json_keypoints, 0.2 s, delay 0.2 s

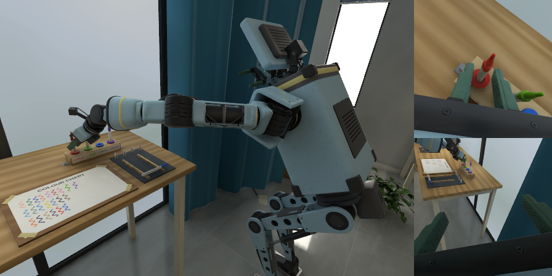R 435 -93 300, 46 86 -24, 86 -36 36, 110. L 680 719 67, 62 38 -69, 51 -86 -1, 28. Base. Camera -231 972 472, 60 -70 -40, -74 -67 6
{"right": {"points": [379.8, -195.3, 329.0, 378.6, -69.4, 276.2, 490.5, -115.7, 323.4]}, "left": {"points": [605.5, 674.3, 149.3, 692.1, 698.7, 66.3, 667.4, 740.1, 66.7]}, "base": [0.0, 0.0, 0.000]}

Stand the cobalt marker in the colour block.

{"right": {"points": [379.8, -195.2, 329.1, 378.6, -69.4, 276.2, 490.5, -115.7, 323.5]}, "left": {"points": [570.6, 647.6, 175.3, 654.1, 674.6, 90.0, 631.5, 716.9, 94.9]}}
